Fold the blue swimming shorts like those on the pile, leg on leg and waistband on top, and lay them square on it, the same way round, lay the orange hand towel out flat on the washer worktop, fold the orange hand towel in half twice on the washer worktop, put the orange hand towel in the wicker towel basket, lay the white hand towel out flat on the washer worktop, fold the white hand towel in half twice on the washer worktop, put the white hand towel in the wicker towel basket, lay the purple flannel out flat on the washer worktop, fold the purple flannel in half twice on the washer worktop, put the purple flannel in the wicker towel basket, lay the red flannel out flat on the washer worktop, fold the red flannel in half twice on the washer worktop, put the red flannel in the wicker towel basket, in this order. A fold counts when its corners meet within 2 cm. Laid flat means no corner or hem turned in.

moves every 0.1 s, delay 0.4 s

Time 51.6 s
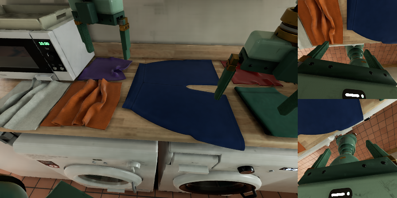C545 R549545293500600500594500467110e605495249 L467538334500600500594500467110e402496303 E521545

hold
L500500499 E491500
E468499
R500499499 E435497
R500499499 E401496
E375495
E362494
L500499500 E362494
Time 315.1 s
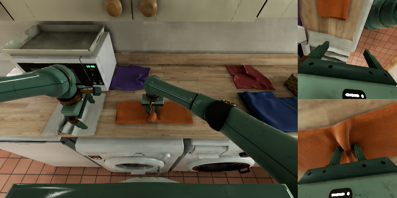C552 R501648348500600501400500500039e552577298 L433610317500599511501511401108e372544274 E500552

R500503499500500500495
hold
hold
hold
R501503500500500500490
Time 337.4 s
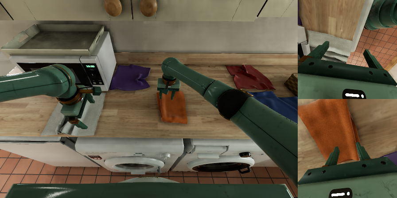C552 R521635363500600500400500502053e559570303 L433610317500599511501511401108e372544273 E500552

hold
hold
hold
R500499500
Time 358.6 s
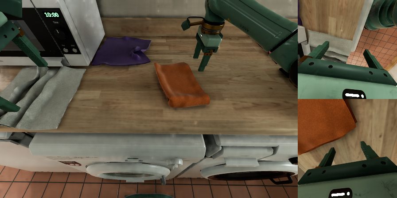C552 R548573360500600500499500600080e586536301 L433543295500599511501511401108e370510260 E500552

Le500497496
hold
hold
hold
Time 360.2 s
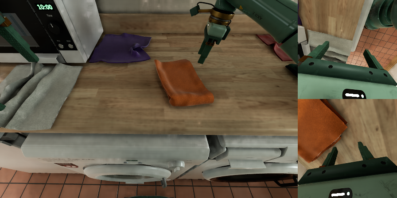C552 R548568361487599496529507595065e587532300 L433539293500599510501510401108e371501253 E500552

R500499503498515506496
R499499502498516506500
R498499502497516507496
R498499502496515507500
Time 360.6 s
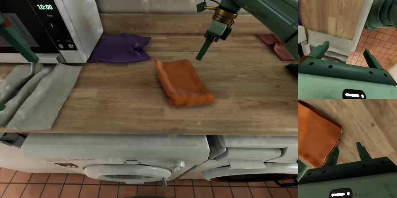C552 R548567363475597496551516584056e588532300 L433539293500599510501510401108e371501254 E500552

R498499501494514507497
R498499500493513507500
R497500500493513507497
R496501501492513507500
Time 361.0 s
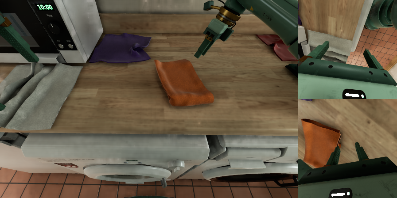C552 R548567364465594499567526570048e590533299 L433539293500599510501510401108e371501254 E500552

R495501501492512508496
R494502501492512508500
R494502501493513507497
R493502502493513507500
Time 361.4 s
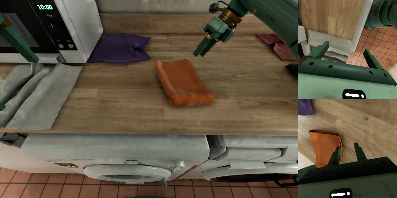C552 R547567364457590497575538554042e591534299 L433539293500599511501511401108e371501254 E500552

R493503502492513508497
R493503502492513508500
R493503502492513507500
R494503502493511506500
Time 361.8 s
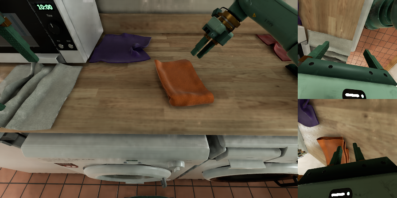C552 R544568365445583496578554531035e590536299 L433539293500599511501511401108e371501254 E500552

R495503501495510506497
R496502501496508505500
R497501501497505503500
hold
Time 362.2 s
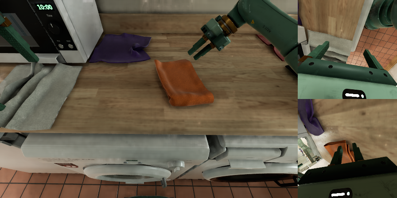C552 R541570366436577497576564510032e591539298 L433539293500599510501510401108e371501254 E500552

hold
hold
hold
hold
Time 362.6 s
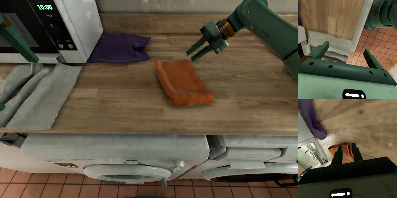C552 R539571367432573499573568501029e592540298 L433539293500599510501510401108e371501254 E500552

R500500499
R500502499
R500503499
R500504499
R499504500
R499503500
R499503499
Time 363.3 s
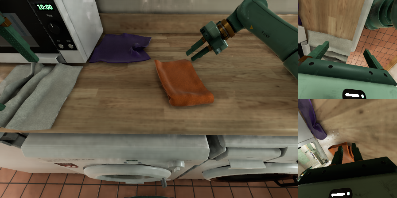C552 R539571367432573499573568501029e592541297 L433539293500599510501510401108e371501254 E500552

R500503499
R500503500
R500503500
R500499499
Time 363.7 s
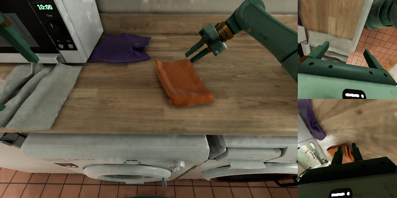C552 R539573367432573499573568501029e592542297 L433539293500599510501510401108e371501254 E500552

hold
hold
hold
hold
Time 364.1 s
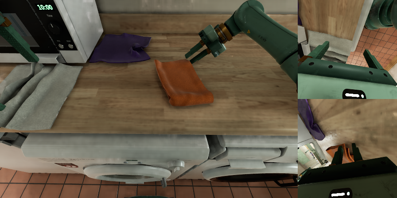C552 R539574367432573499573568501028e592542298 L433539293500599511501511401108e371501254 E500552

hold
R496499500
R492499499500501500500
R491499499
R492499499
R492498499500500501500
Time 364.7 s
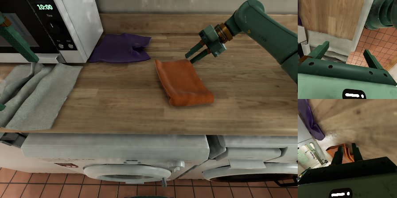C552 R539574366432573499573568501029e592542297 L433539293500599510501510401108e371501254 E500552

R492498499
R492499499
R492499499
R494499500
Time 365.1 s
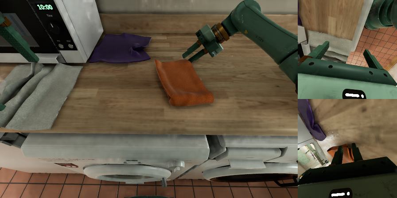C552 R535574366432573500573568500029e591542298 L433539293500599510501510401108e371501254 E500552

R498499500
hold
hold
hold
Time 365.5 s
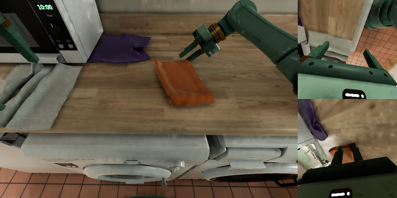C552 R532573366431573499573569500029e590543298 L433539293500599510501510401108e371501254 E500552

hold
R500496498500500502500
R499494497500500504500
R498494497500500505500
R498495497500500505500
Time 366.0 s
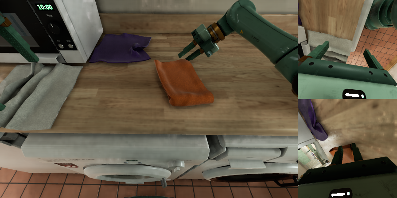C552 R532573366431573500573569500029e590543298 L433539293500599510501510401108e371501254 E500552

R497495496500500505500
R496495496500500505500
R495496495500500505500
R494498495500500505500
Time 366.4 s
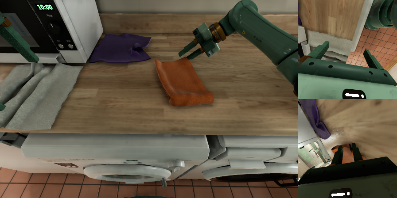C552 R531571365427568499568573500029e592544297 L433539293500599510501510401108e371501254 E500552

R496499497
hold
hold
hold
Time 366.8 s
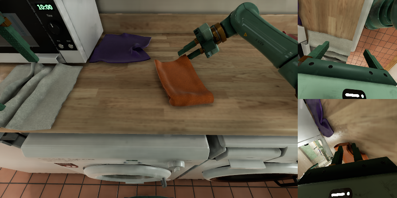C552 R529570363422563499563578500029e594546296 L433539293500599510501510401108e371501254 E500552

R502499499
R504498499
R505497499
R505497500
R504498500
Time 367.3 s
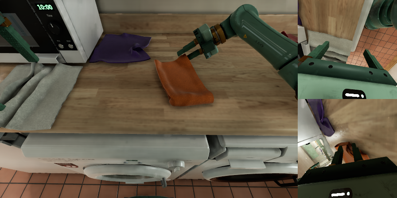C552 R529570363422562499562578500029e594546296 L433539293500599510501510401108e371501254 E500552

R503498499
hold
hold
hold
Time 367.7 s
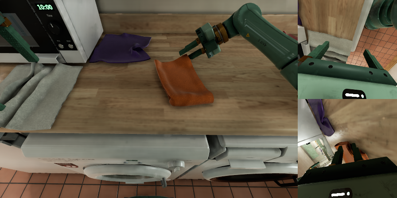C552 R531569363422562499562578500029e595546296 L433539293500599510501510401108e371501254 E500552

R501499500
R502498500
R502498499
R502498499
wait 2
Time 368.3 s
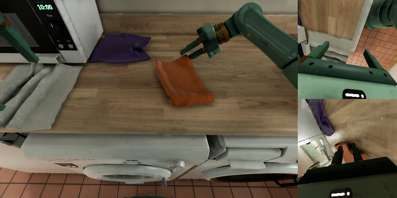C552 R531568363422562499562578500029e595545295 L433539293500599510501510401108e371501254 E500552

R500499500
hold
hold
hold
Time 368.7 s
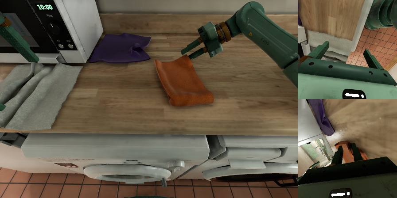C552 R532568363422562499562578500029e595545295 L433539293500599510501510401108e371501254 E500552

R500501500500500500490
R500501500500500500480
R501501500
R501501500500500500495
hold
R500500500
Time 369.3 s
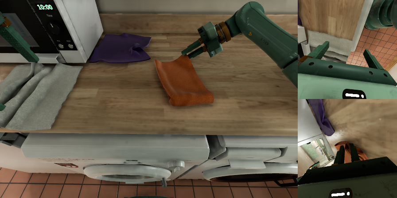C552 R532568363422562499562578500007e595545296 L433539293500599510501510401108e371501254 E500552

hold
hold
hold
hold
R499496499
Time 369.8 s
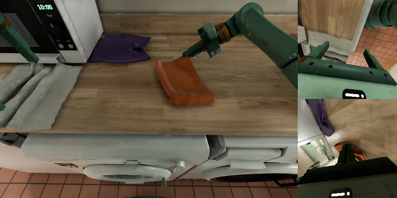C552 R532569364422562499562578500004e595545296 L433539293500599510501510401108e371501254 E500552

R497492499
R496489499
R495488499
R495487498
R495487498
R496488499
R496490499
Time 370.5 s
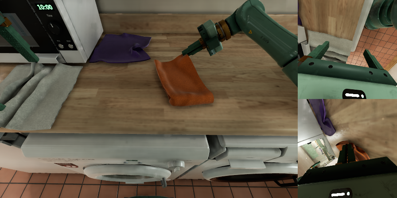C552 R531566364422562499562578500004e594544296 L433539293500599510501510401108e371501254 E500552

R497492499
R498494499501500501500
hold
R500499499
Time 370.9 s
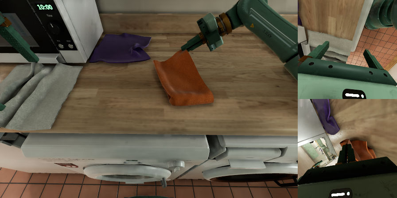C552 R529561363422562499562578500004e594541297 L433539293500599510501510401108e371501254 E500552

hold
hold
R501502500
R502506500500500501500
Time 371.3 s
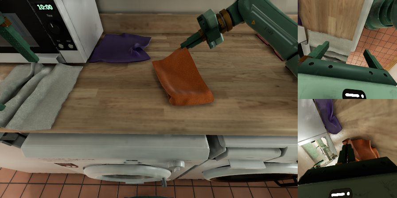C552 R528559363421562500562579501004e594541297 L433539293500599510501510401108e371501254 E500552

R503509500500500502500
R504511500500500503500
R504512500500500503500
R504512501500500503500
R504513500500500503500
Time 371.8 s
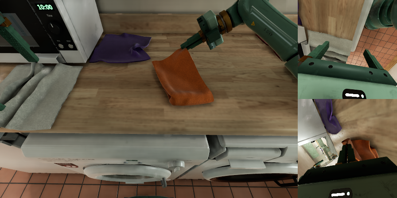C552 R529561363421561500561579500004e594543296 L433539293500599510501510401108e371501254 E500552

R503512500500500503500
R503511500500500503500e499512498
R503508500
R502507500500500502500
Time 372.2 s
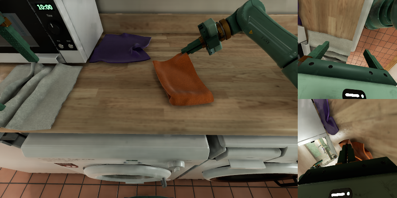C552 R531566364418557499557582500004e595547295 L433539293500599510501510401108e371501254 E500552

R501504500
hold
hold
hold
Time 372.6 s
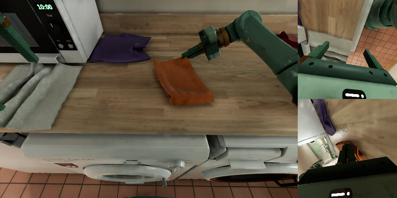C552 R532570364416555499555584500004e594550295 L433539293500599510501510401108e371501253 E500552

hold
hold
R501499499
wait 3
R498497500500500500510
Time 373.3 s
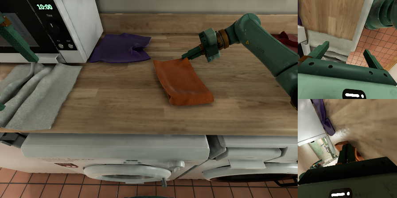C552 R532571364416554499554584500004e594551295 L433539293500599510501510401108e371501254 E500552

R496495500500500500515
R496494500
R498495499500500500505
R499496499
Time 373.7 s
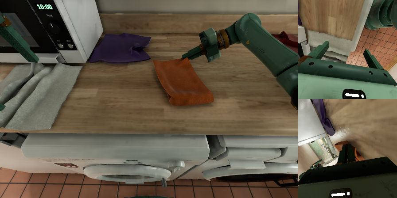C552 R532571364416554499554584500014e594551295 L433539293500599510501510401108e371501253 E500552

hold
R501498500
R502498500
R504498499
